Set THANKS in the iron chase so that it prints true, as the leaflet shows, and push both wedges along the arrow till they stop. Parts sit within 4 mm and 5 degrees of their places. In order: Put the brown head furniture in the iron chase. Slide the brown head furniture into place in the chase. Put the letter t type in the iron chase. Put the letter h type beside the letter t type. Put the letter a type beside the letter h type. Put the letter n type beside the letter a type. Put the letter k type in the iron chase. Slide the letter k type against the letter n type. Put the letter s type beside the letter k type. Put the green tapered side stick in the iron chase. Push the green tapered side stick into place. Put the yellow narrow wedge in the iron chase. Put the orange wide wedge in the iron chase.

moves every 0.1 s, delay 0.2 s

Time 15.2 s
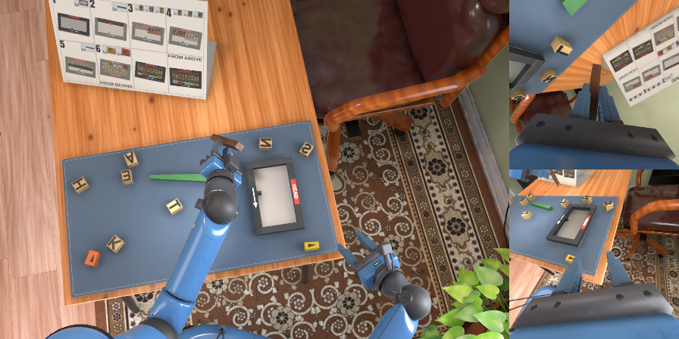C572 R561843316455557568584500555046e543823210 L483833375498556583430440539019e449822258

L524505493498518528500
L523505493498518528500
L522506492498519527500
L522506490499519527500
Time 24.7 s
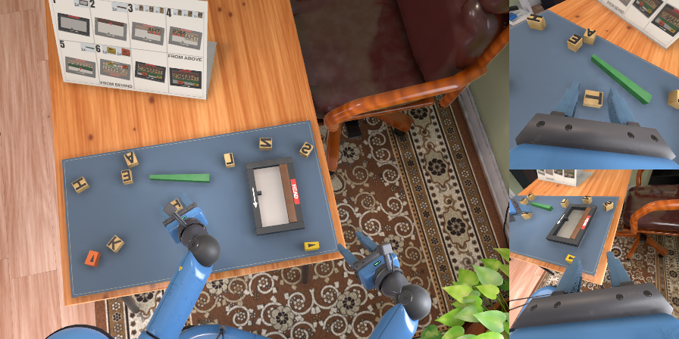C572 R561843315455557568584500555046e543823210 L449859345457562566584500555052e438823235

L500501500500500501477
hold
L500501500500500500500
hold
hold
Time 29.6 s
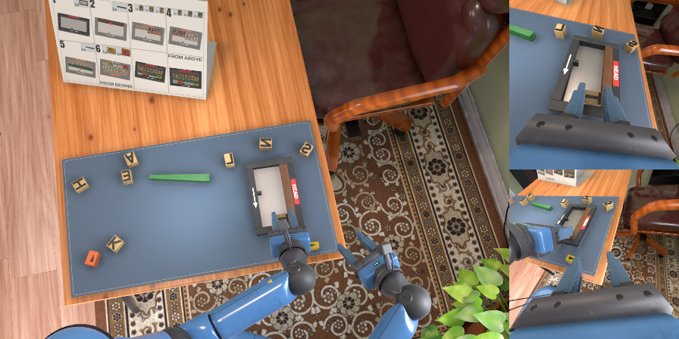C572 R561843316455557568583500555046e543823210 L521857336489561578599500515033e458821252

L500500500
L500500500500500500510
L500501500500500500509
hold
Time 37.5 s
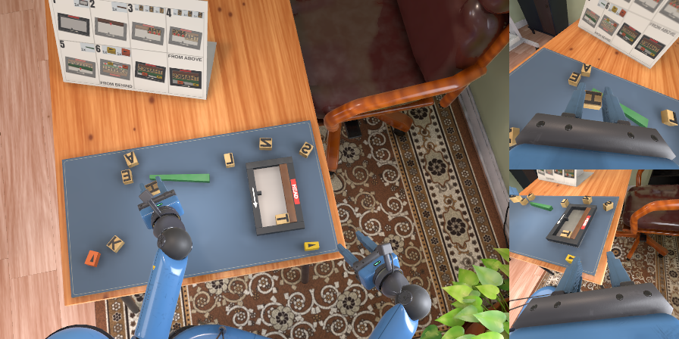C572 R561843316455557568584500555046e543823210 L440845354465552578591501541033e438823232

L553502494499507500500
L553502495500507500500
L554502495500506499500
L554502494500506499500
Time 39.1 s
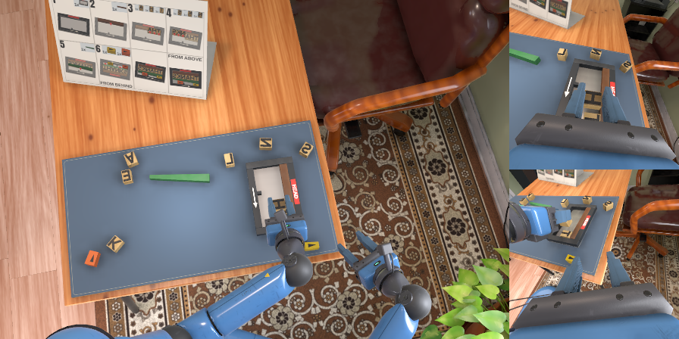C572 R562843316455557568584500555046e543823210 L519848344487553584599501514033e458821253

hold
hold
hold
L500507499
L500514499
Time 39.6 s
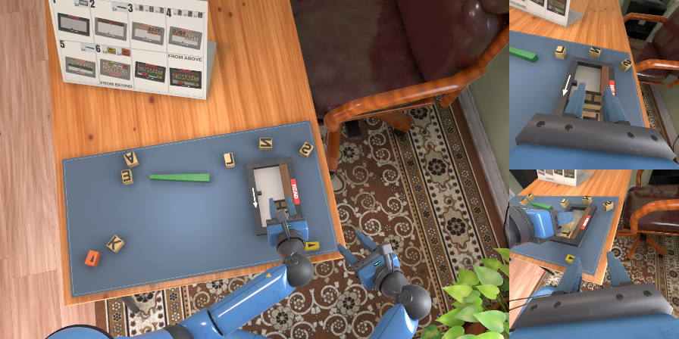C572 R561843316455557568584500555046e543823210 L520850344488553584599500514033e459821253

L500516499
L500514499500501499500
L501510499
L501506499
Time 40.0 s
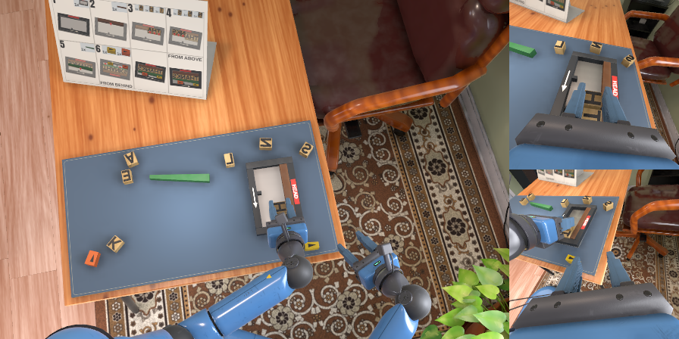C572 R561843316455557568584500555046e543823210 L520855343488553584599500514033e459821253

L503503498
L504502498
hold
L501502499
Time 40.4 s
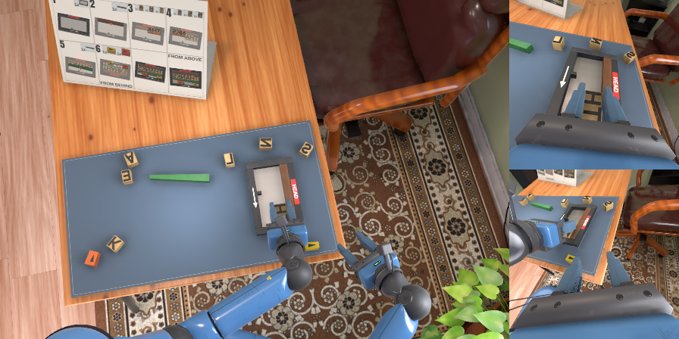C572 R561843316455557568583500555046e543823210 L520857343488553584599500514033e458821252

hold
hold
L500502499499500500510
L500502499499500500509
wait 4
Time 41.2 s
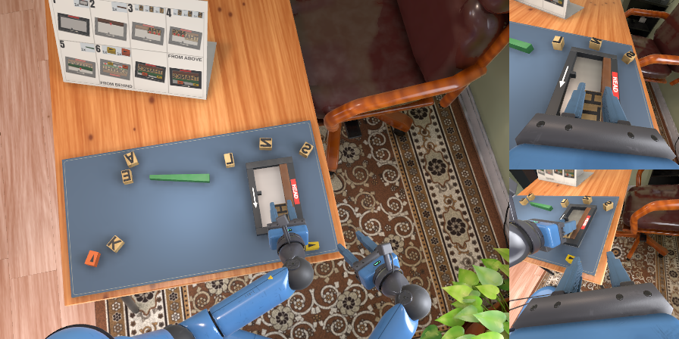C572 R561843316455557568584500555046e543823210 L521857343488553584599500514040e459821253

L500499500
L500494500
L501486502501499498500
L501478505502497493500
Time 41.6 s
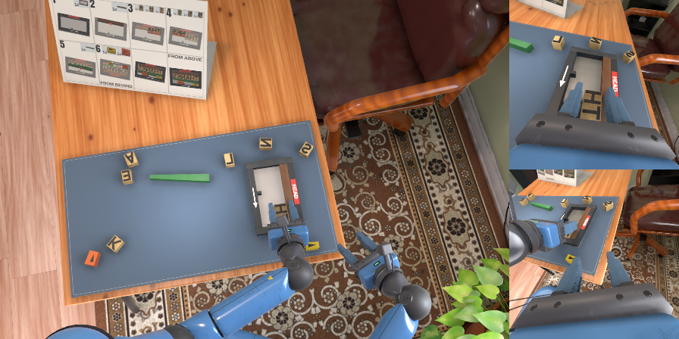C572 R561843315455557568584500555046e543823210 L521856342488553584599500514042e459821253

L499475511501493486510
L494479517499487478500
L489486521497483474500
L486492522496481473500
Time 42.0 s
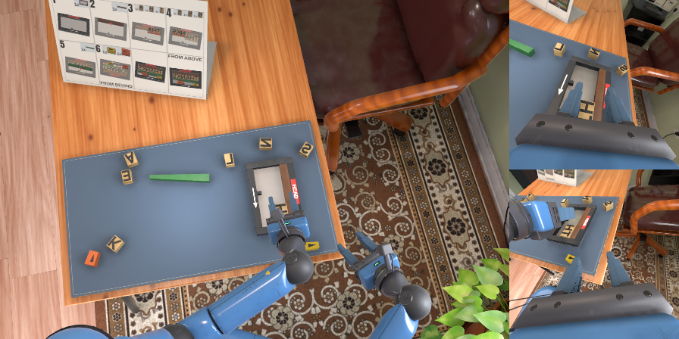C572 R561843315455557568584500555046e543823210 L521848345490553584597489519042e459821253

L485496521496479473500
L484500520495479474500
L483502519495479475500
L482502518495478475500
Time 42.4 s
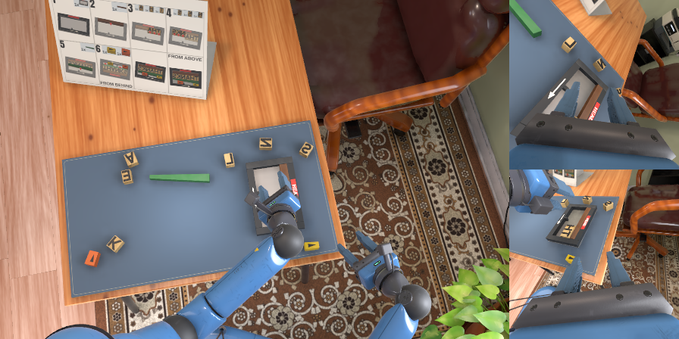C572 R561843316455557568584500555046e543823210 L514843355490563577571451550052e460820258

L481503518494478475500
L481504518494478476500
L481504516494477477500
L480505515494477477500
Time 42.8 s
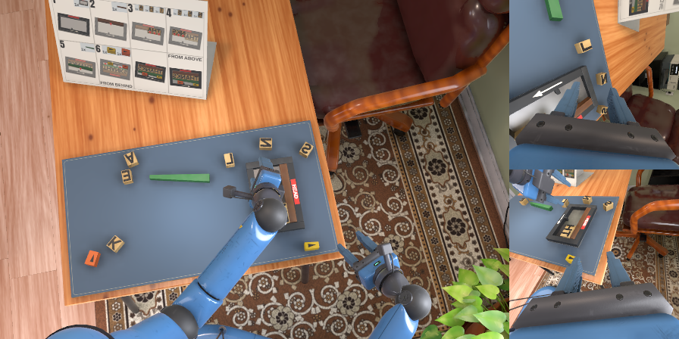C572 R561843315455557568584500555046e543823210 L506844364493573568528437572052e460819263

L480505515494477477500
L480505514494476478500
L479505513493476478500
L478504513493476478500
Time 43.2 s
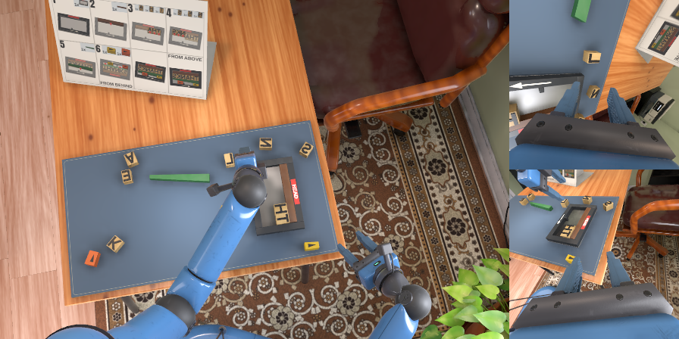C572 R561843315455557568584500555046e543823210 L497846370497581558478443579052e458818269

L478504512493475478500
L478504511492475479500
L478504510492475480500
L478503509492475480500
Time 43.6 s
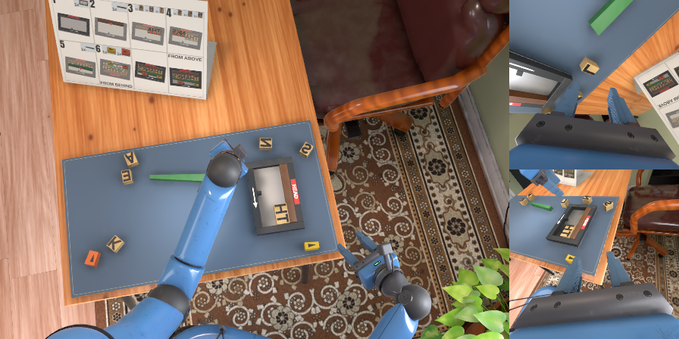C572 R561843316455557568584500555046e543823210 L488848376506587549434466567052e455816275

L477503508491475480500
L476502508491475480500
L476502508491475480500
L476502506490475480500
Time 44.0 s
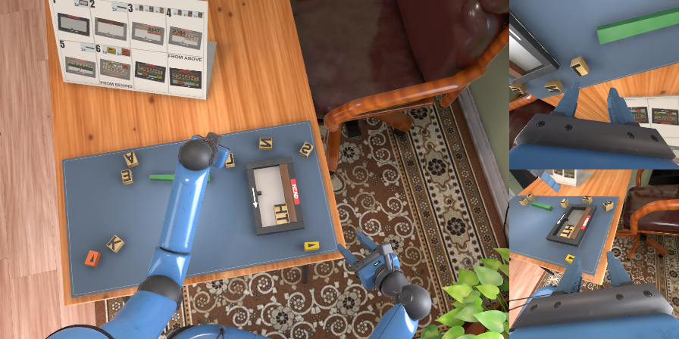C572 R561843316455557568584500555046e543823210 L479848380514590542410494542052e451815279

L476501505489475480500
L476501505489475481500
L475500505489475481500
L474500503488475481500
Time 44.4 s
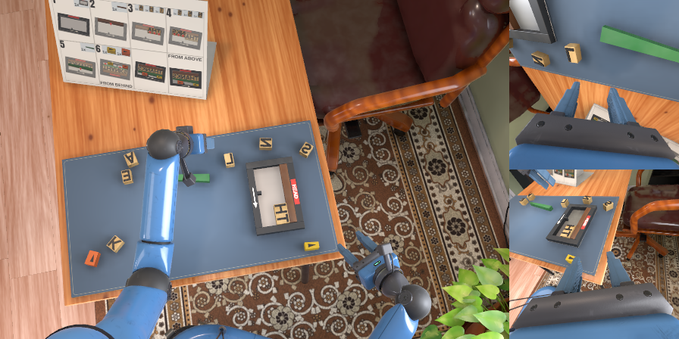C572 R561843316455557568583500555046e543823210 L467849383528589535405531498052e445814283

L474499502487476481500
L474499502487476481500
L474499501487476481500
L473499500487477480500
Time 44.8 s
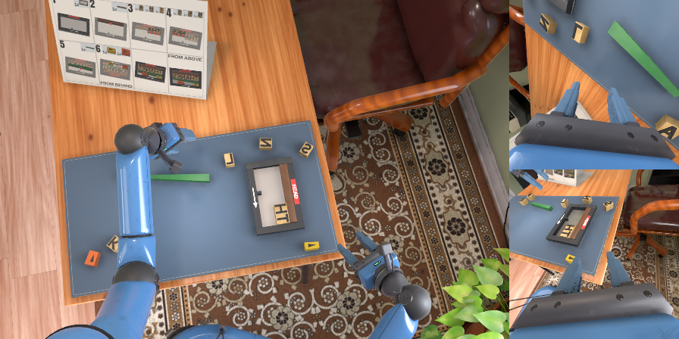C572 R561843315455557568583500555046e543823210 L456848384541585532426552457052e438812286

L473498499486477480500
L473497499485477481500
L472498498485478480500
L472499497485479480500
